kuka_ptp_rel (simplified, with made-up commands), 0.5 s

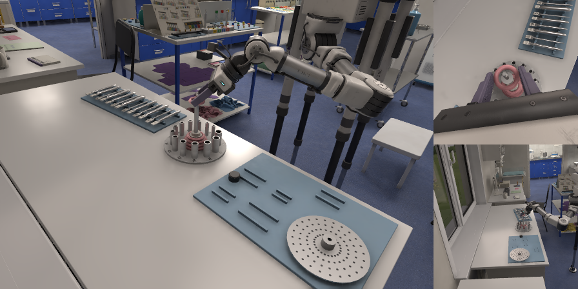R joints -60 79 76 117 96 63 -4, 770 -98 175, 44 -55 -71, -79 -62 0, 49. Torso joints 556. Base. Camera 1337 493 529, -64 -56 -53, -69 72 7

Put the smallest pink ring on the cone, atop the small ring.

PTP_REL {A1 -2.63, A2 -7.76, A3 10.62, A4 -0.51, A5 9.31, A6 -6.23, A7 3.40}
GRIP(45.2)
